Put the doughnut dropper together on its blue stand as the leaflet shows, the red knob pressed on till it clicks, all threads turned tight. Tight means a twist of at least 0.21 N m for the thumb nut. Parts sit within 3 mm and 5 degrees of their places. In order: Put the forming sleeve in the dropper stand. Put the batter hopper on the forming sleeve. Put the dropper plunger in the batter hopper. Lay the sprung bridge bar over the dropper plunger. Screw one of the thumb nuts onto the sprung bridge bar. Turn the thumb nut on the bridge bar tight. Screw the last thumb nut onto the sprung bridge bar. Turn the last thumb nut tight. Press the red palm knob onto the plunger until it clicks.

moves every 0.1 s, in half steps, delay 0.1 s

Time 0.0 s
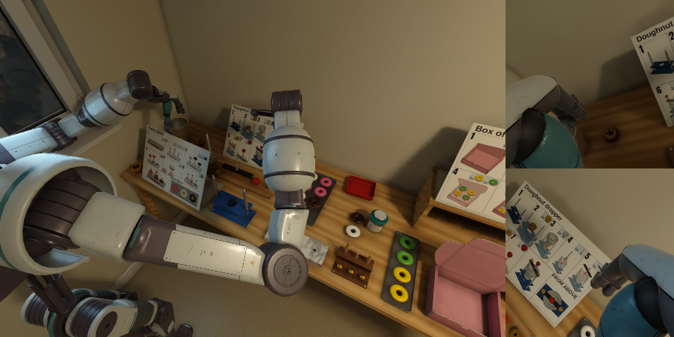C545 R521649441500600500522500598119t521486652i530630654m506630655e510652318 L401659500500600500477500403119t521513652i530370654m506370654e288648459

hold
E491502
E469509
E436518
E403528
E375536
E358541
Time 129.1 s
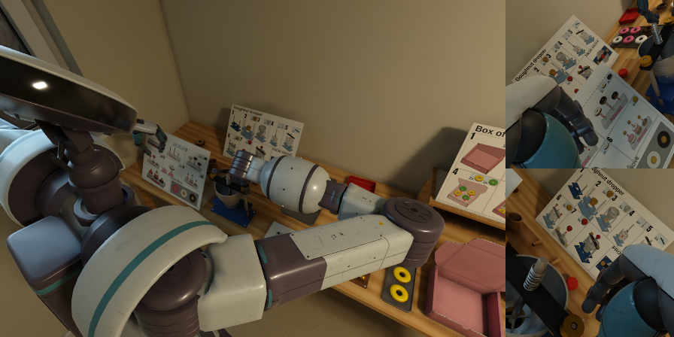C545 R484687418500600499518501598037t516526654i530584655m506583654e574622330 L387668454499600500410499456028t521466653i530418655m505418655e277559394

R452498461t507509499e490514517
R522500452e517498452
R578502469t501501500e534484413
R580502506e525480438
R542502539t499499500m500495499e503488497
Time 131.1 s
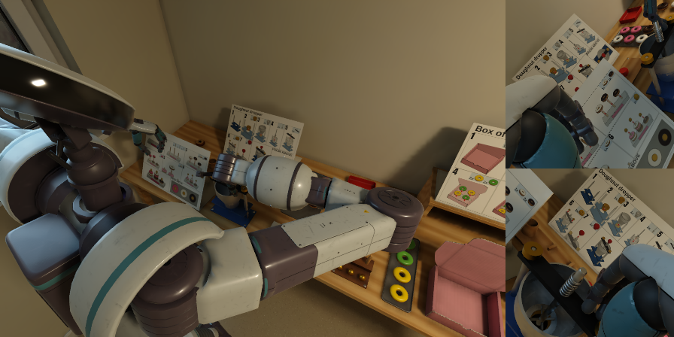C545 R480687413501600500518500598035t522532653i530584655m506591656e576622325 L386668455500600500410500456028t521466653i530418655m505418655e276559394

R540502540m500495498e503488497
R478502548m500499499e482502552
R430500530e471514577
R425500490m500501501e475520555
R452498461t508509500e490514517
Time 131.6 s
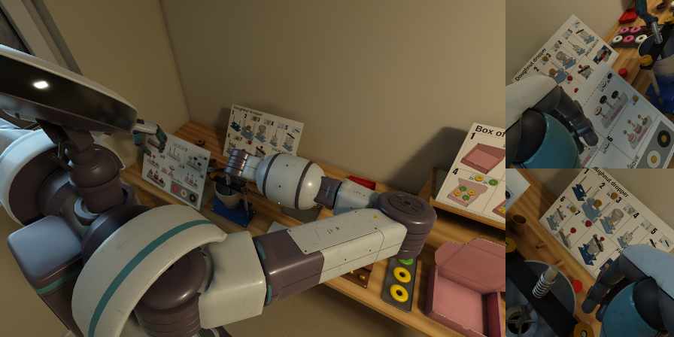C545 R479687418500600499518501598036t518527654i530584655m506584654e573623333 L387668454499600500410499456028t521466653i530418655m505418655e277559394

R520500453t502503500e518498454
R573500466e533484416
R556502495t499500500m499494498e519488451
R505502517m500493498e494498513
R480500521t500499500i499492499m500498500
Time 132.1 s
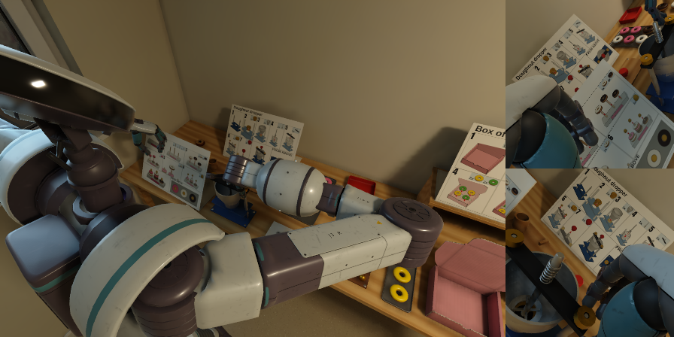C545 R484687413500600500518500598033t521532653i530588655m506584654e576622325 L387668454500600500410500456028t521466653i530418655m505418655e276559394

Ri500494499m500501500
Ri500499500m500501500
hold
Ri500501500
hold
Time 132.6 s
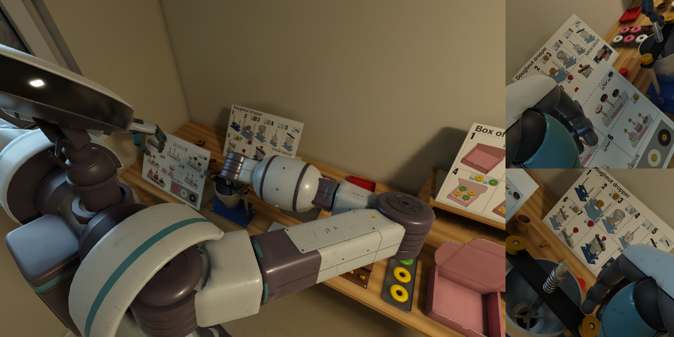C545 R482687414500600500519500598032t522532653i530584655m506584654e575622327 L387668454500600500410500456028t521466653i530418655m505418655e276559394

Rt500504500i500496500m500497500
Rt500506500i500495500m500495500
Ri500495500m500495500
R500500500t500505500i500494500m500495500
Rt500505500i500499500m500495500
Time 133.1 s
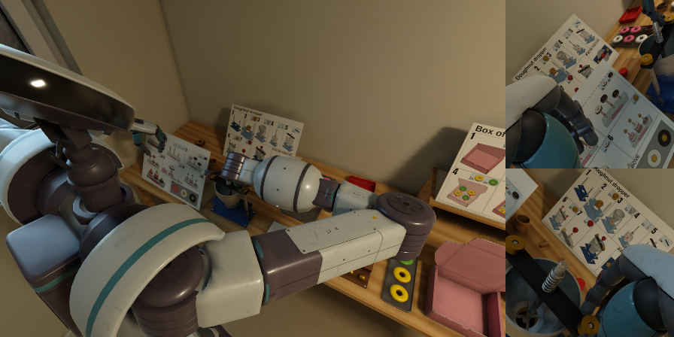C545 R482687415500600500519500598022t522537653i530579655m506580655e575622327 L387668454500600500410500456028t521466653i530418655m505418655e276559394

Rt500506498i500495498m500498499
Rt501519493i499487495m500494497
Rt503532487i499478492m501490495
R500500500500510500500t503534486i499476491m501488495
R502500499500524500500t503534486
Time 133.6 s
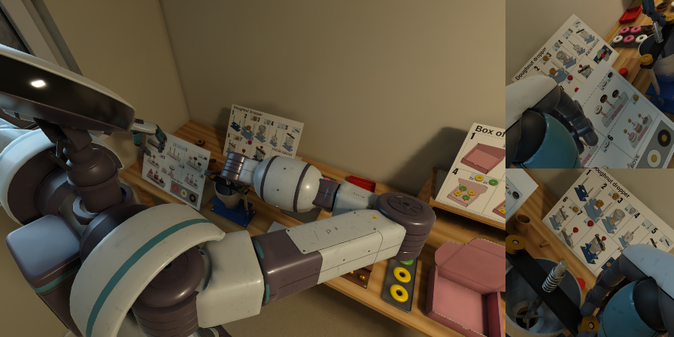C545 R482687415500600500521500598017t522540652i530577654m506578654e575622328 L387668454500600500410500456028t521466653i530418655m505418655e276559394

R502500499500536500500
R502500499500540500500e480518542
R502500499499540498500m501487495
R502500499499540498500
R504498499499542498500
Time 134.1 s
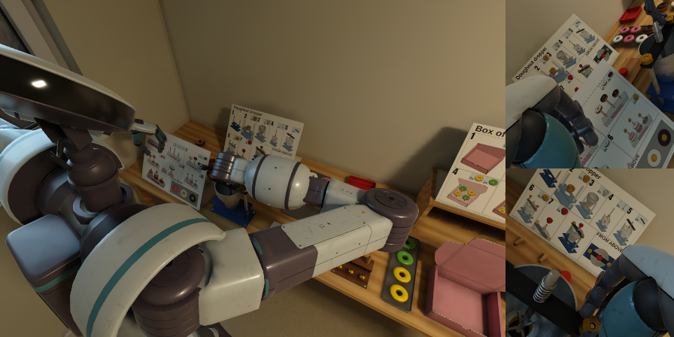C545 R481687415500600500552500585016t517540652i530575654m506579655e570628337 L387668454500600500410500456028t521466653i530418655m505418655e276559394

R504500499499542498500t509533487i499480492m500486494e473522541
R504500499499542498500e475504545
R506500498499542498500t511533487e478474552
R506498498499536498500e483462548
R505498496499526498500e486468536
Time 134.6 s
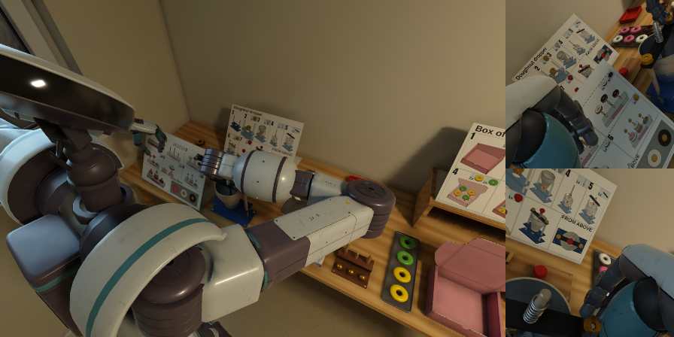C545 R481687416500600500578500562016t516541652i530575654m505579654e564627349 L386668454500600500410500456028t521466653i530418655m505418655e276559394

R505498496499518498500t513533486e491476525
R505498496498516501500e493480520
R505498496498516501500e492482518
R505498496499516498500e492482518
R505498496499516498500e490482519
